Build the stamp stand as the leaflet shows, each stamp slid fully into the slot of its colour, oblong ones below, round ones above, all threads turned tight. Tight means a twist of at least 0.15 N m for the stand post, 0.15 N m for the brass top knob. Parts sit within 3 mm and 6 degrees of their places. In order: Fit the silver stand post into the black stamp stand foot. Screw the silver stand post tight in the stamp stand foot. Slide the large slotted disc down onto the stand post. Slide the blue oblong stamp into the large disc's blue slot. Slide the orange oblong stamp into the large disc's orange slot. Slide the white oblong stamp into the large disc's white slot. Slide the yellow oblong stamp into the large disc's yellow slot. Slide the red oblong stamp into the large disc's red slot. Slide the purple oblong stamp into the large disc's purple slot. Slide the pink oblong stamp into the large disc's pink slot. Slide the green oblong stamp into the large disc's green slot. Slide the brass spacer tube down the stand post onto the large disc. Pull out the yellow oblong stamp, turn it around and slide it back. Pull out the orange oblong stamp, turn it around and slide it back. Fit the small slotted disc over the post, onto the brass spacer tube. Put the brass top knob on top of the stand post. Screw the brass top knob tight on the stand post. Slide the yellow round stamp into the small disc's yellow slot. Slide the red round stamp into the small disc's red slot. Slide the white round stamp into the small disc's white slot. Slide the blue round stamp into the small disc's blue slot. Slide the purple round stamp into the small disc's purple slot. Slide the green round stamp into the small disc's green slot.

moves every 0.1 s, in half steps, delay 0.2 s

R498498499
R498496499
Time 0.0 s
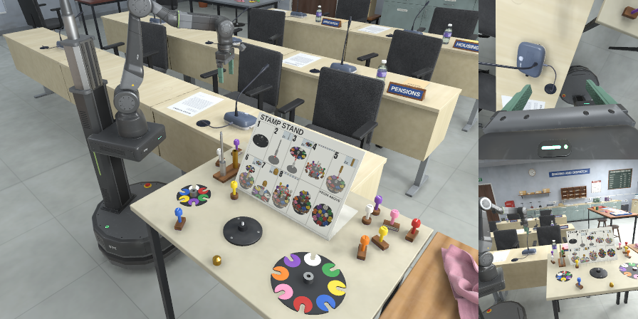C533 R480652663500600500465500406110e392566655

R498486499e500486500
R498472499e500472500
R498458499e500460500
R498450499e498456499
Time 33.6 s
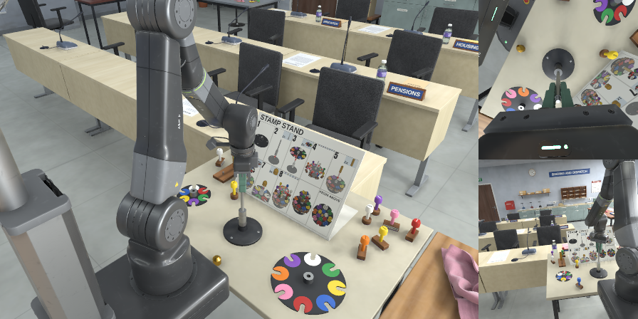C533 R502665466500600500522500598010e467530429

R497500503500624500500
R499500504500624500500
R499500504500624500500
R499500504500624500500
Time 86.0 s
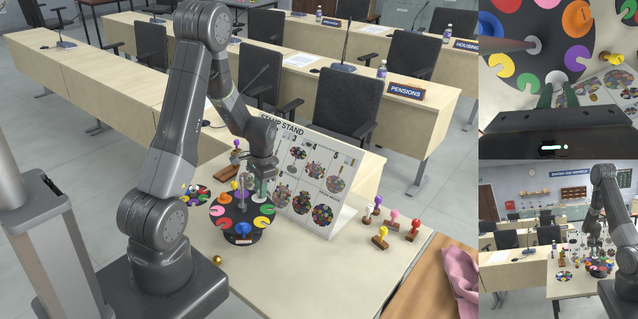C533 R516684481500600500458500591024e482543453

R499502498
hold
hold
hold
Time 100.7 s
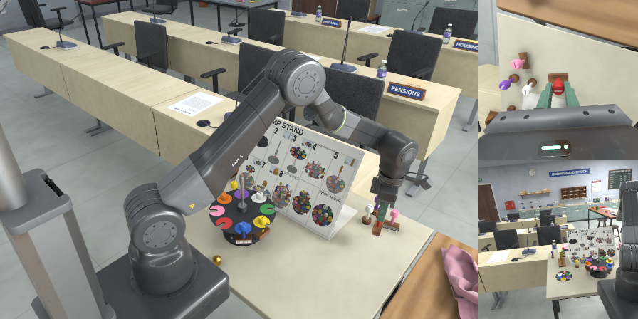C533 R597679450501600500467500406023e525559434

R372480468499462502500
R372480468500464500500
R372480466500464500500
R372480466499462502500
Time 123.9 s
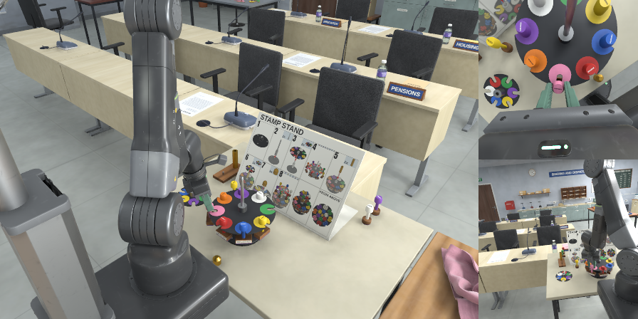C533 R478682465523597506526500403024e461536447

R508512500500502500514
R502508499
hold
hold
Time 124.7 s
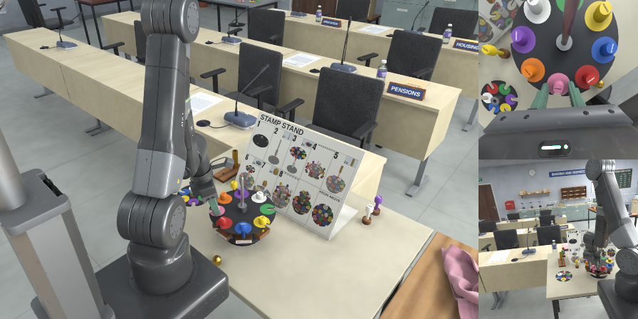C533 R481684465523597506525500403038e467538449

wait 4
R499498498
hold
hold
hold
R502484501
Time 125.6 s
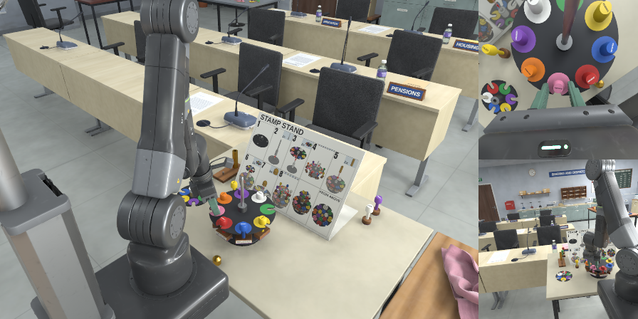C533 R481684465523597506525500403038e466538449

R503470503500500500510
R501464513
R501468525
R502474552
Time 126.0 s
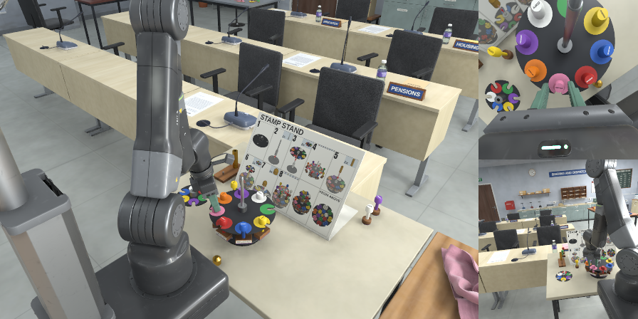C533 R482679466523597506525500403038e459534444

R505482585
R508488612
R510494626
R512496628
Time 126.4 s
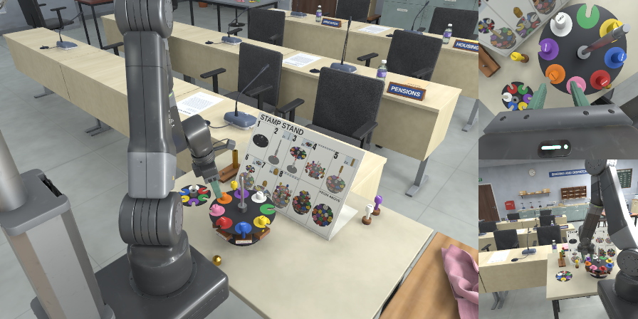C533 R483675483523597506525500403048e455535445

R511498624501506498500
R511498622502524499500
R512498620502548501500
R513498622502568501500
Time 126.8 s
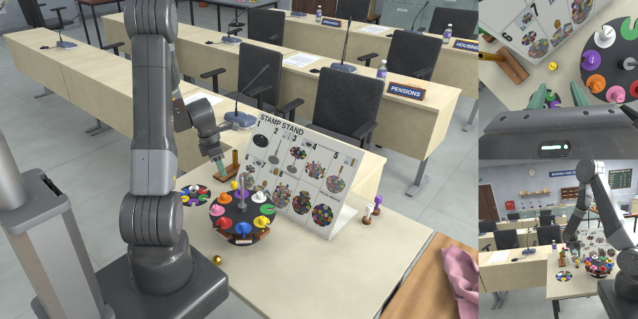C533 R485675510524597504518500402048e455542458

R517502623500578500500
R527506624501582498500
R539512621501582498500
R551520612502582501500
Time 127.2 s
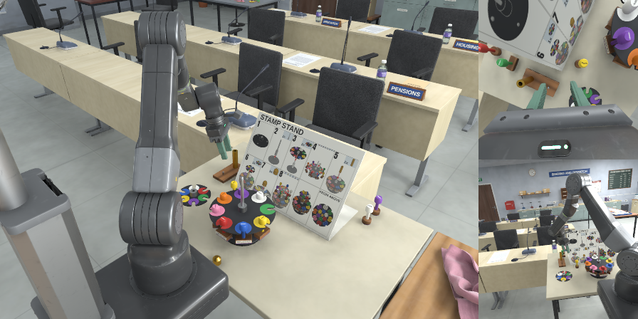C533 R489675536523597491464499407048e457556476

R565528601502582501500
R572532583502572499500
R573534564502554499500
R561530542502534499500
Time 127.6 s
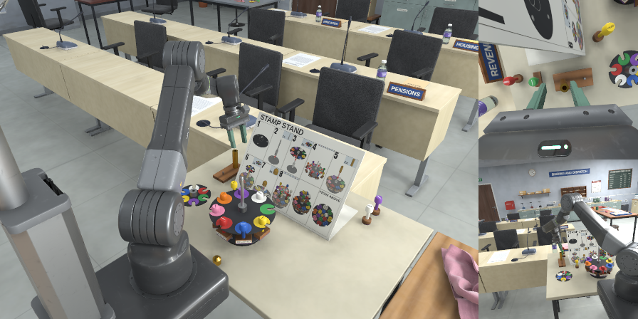C533 R502682558514597479418499442048e467580493

R540526522502516501500
R520516510
hold
hold
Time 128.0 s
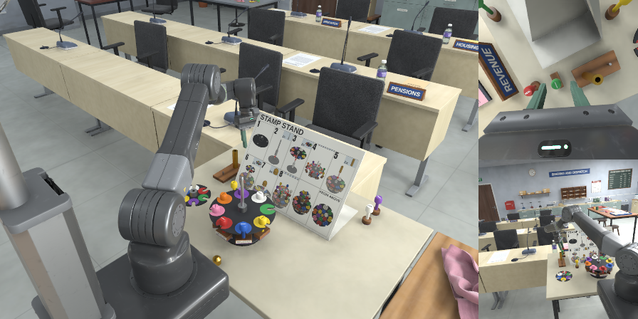C533 R511687565510597478410499456048e473593499

hold
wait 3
R499496498
hold
hold
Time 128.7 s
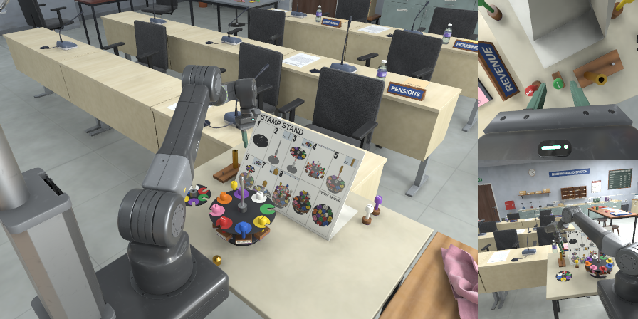C533 R511688565510597478410500456048e473594499

R501500496
R502512494
R502524494
R502532494
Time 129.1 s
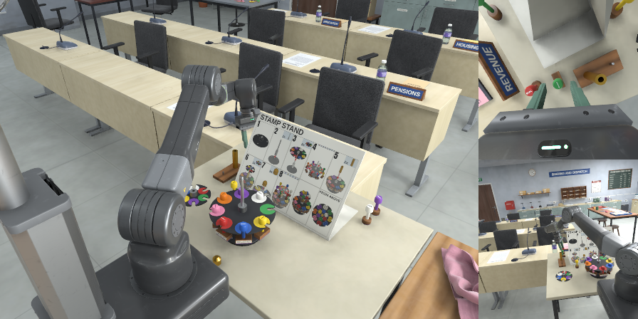C533 R511688565510597478410500456048e473594499

R501530496501500498460
R499518496501500498460
R499504498500500500460
hold
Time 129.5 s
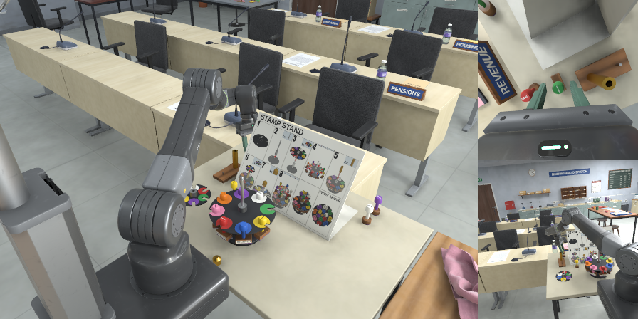C533 R511695564511597478410500456048e473597500

R501498498500500500460
R501498498500500500476
R499496496
R497482495
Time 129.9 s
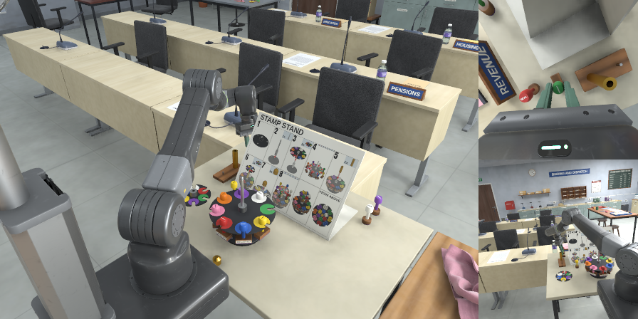C533 R511694564511597478410500456024e473597500

R491462493
R477432487502504501500
R462408481500508500500
R453388476500512500500
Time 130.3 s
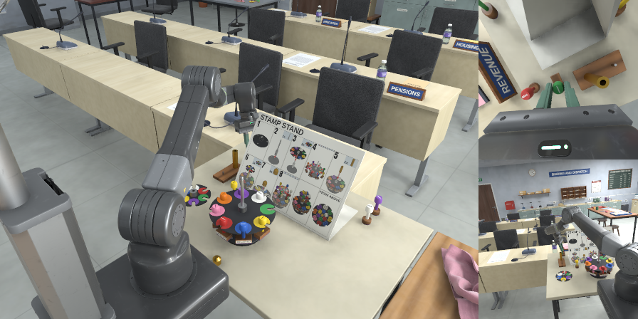C533 R509687563510597478410500457024e472591498

R452382472500518500500
R456380463500520500500
R464386450498522501500
R483406429498522501500
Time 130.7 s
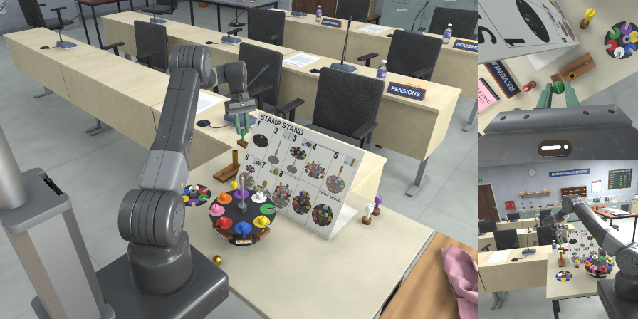C533 R499663558508597478405501467024e466572489

R503432409500520500500
R530466394500520500500
R549496387500522500500
R561524388498522501500
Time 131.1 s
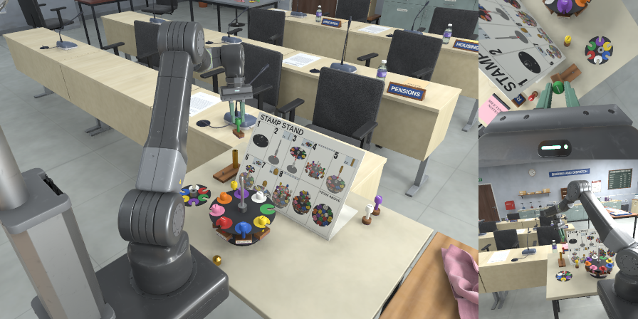C533 R499649540505597477402501482024e466555474

R566536390498522499500
R568540392500522500500
R568538392500520500500
R567540394500520500500
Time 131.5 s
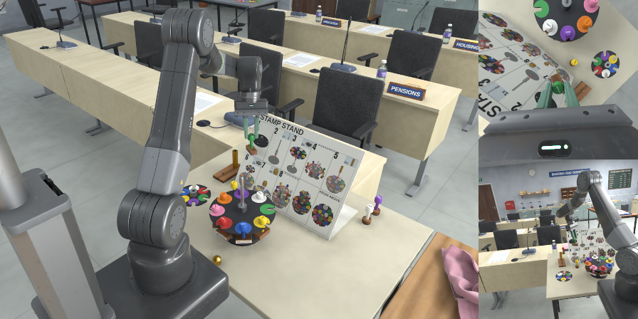C533 R513656517500597476400500499024e474548464

R567542394500522500500
R565542394501522498500
R563542393499520498500
R557542393498518499500
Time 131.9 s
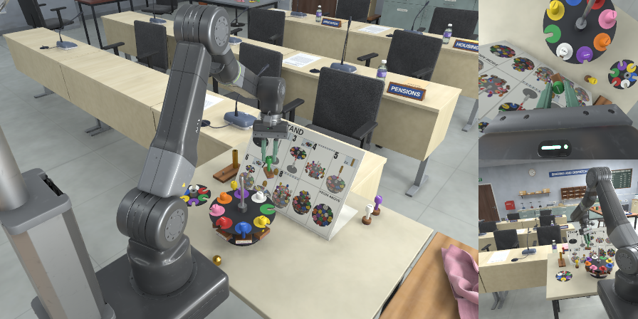C533 R527665495496597477401500515024e484546457

R546542395500516500500
R520538408501512498500
R495532428
R482526453498502499500
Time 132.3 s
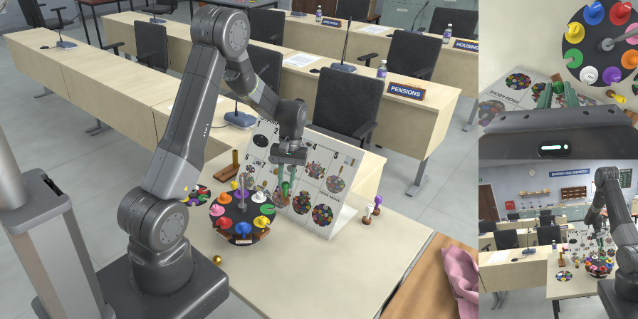C533 R536674473493597477403500526024e493546451

R480522474
R487514488
hold
hold
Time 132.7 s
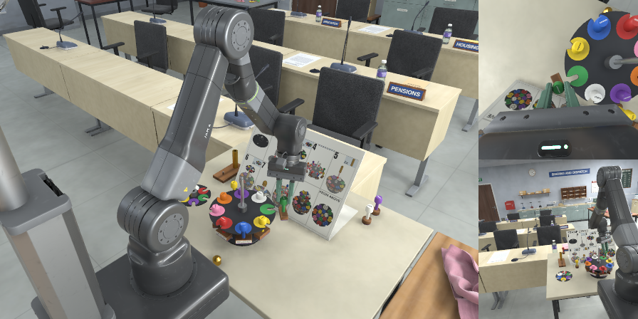C533 R533679466493597476404500527024e493546451

hold
R487504501500502500500
R475508499500504500500
R465510498501504498500
R463508498
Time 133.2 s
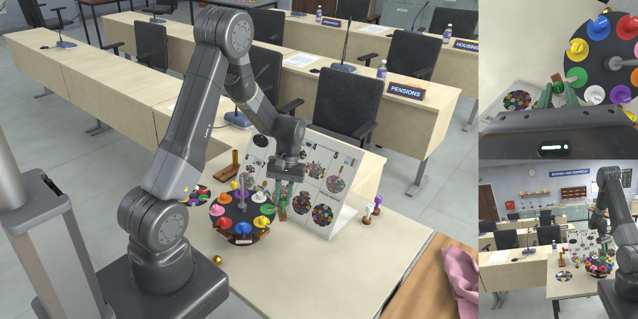C533 R532680467493597476404500528024e493546451

R461508497502502501500
R466510497
R476512497
R488512499500500500514
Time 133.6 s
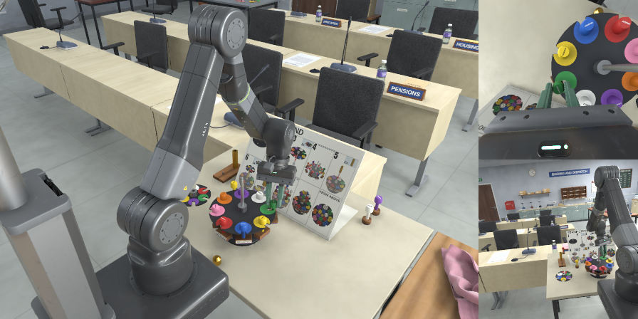C533 R524682466493597477405500530024e489545452

R496508499
hold
hold
hold
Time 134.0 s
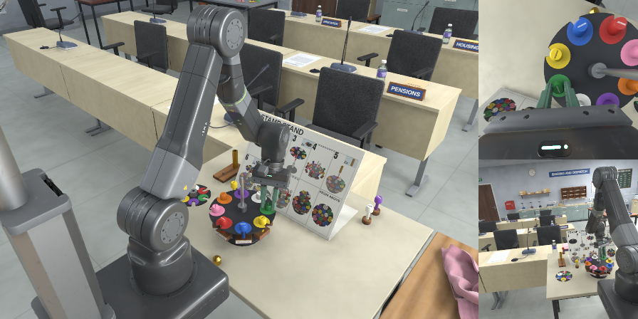C533 R522684466493597477405500530036e489546454

hold
R498482499
R495466503500500500508
R487460515500498500500
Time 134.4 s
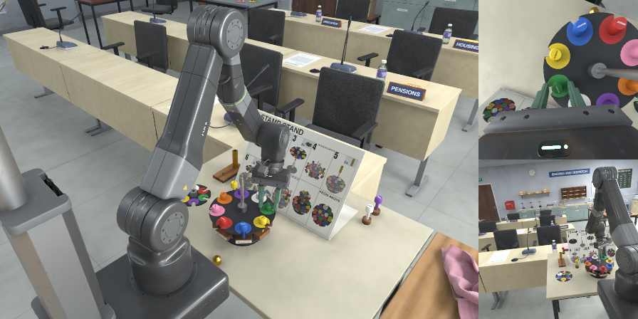C533 R522683466493597477405500530038e489546453

R476466533502494499500
R458476561507484498500
R441484585511474499500
R431492603513466497500
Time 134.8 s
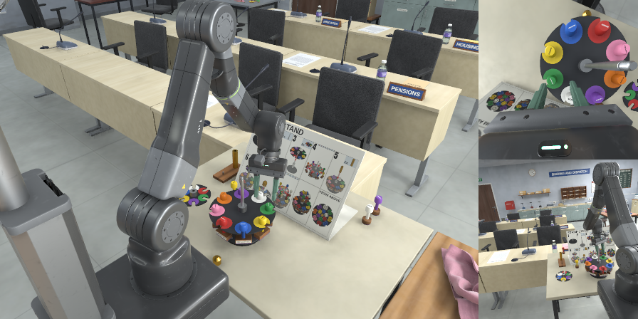C533 R517676474495598479403500524046e482542451

R427496610517462499500
R424498614516460500500
R422498613518460503500
R422500613518462503500
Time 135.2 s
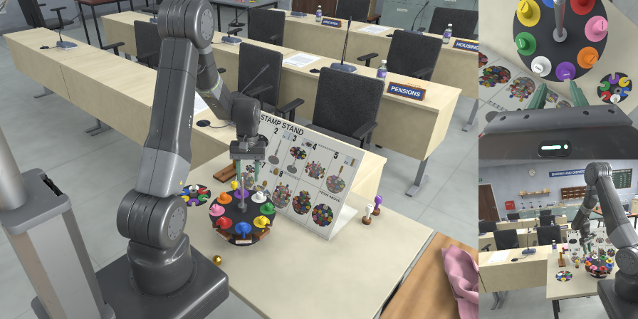C533 R502675497501599488400500498046e471543457

R426500614516466502500
R431500618512476503500
R441504621506486502500
R465510623
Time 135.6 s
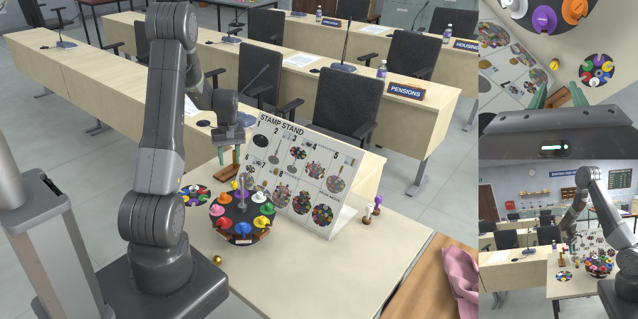C533 R486675522501600499403500474046e462547465

R494518623
R535524605
R562526582
R559524548
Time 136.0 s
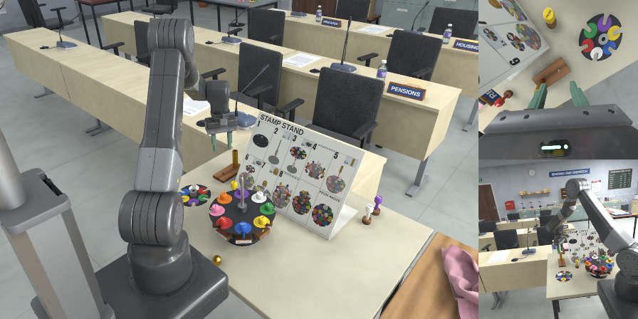C533 R484678547501600499404500472046e461561480

R538520521
R515510504502500501500
hold
R501498498502500501500
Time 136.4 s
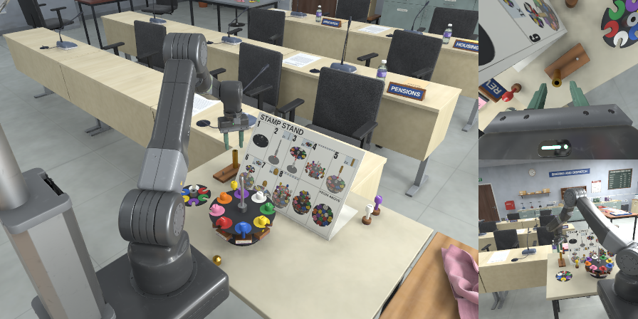C533 R493683554500600499404500472046e466568485

hold
R501500498
R501516496
R502534494
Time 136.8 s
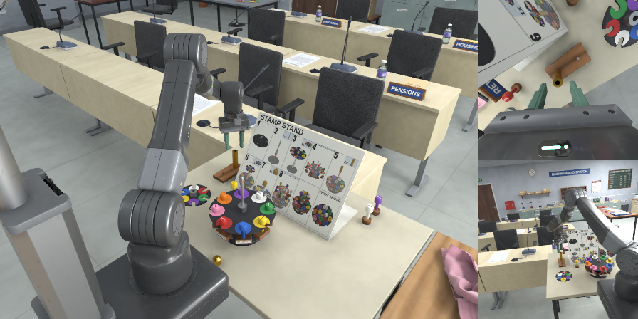C533 R493683554500600500404500472046e466568485

R502544494
R501540496500500500460
R501522496500500500460
R501506498500500500460
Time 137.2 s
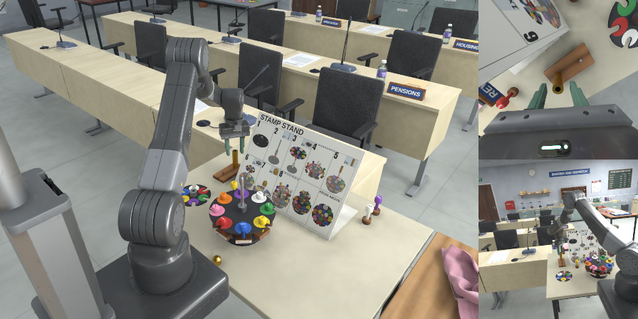C533 R493691554500600500404500472046e467572488

R501498498
hold
R501498498502500501471
hold
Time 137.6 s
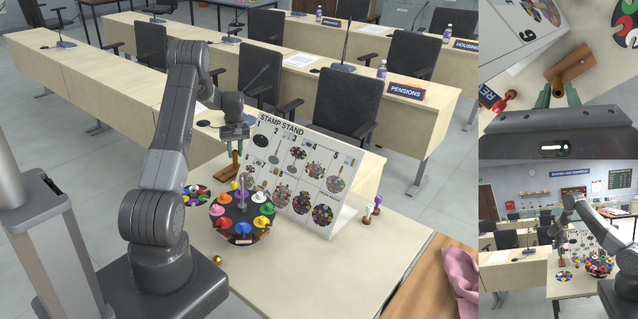C533 R493692554500600499404500472021e467573489

hold
R499494498
R499482498
R497466495
R492456492
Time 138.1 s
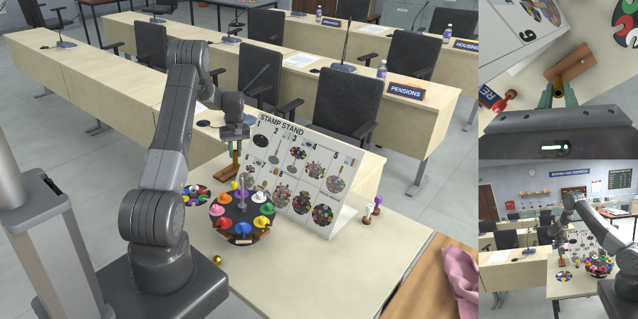C533 R493692554500600500404500472021e467572488

R481452486
R462448473
R447444458
R444436434
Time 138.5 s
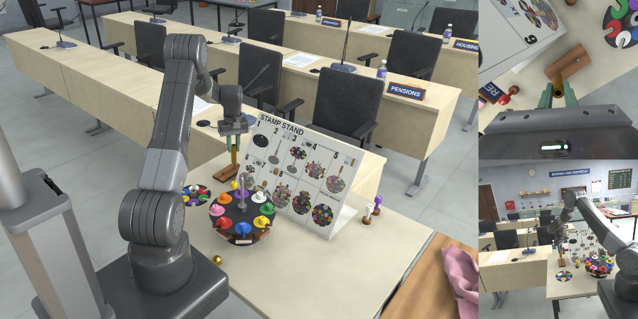C533 R490683552500600500404500472021e464564483

R450428413
R471428398
R492432390
R514438385
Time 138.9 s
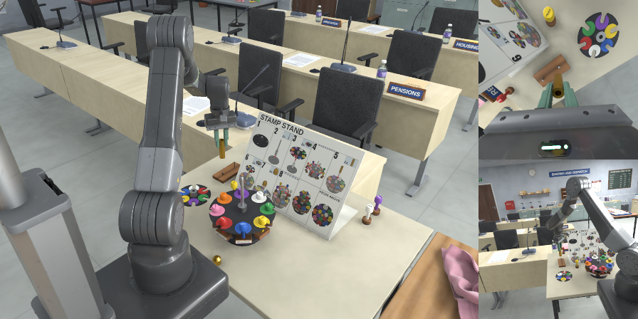C533 R479669537500600501404500472021e458548467

R529442383498500499500
R541448385
R545450386
R547450384
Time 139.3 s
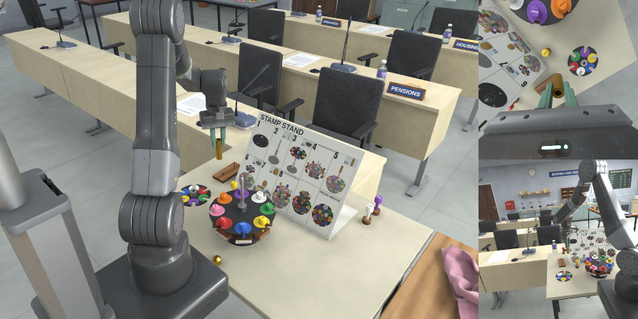C533 R483657514500600501404500472021e459535446

R547450384
R547450384
R547452386
R543456394
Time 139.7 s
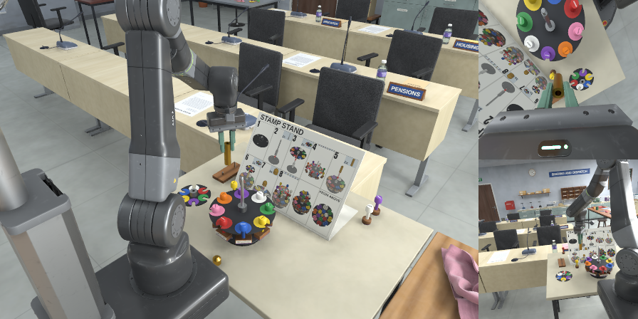C533 R492647490500600501404500472021e460528423

R539464407
R527480433
R517494461
R509500484
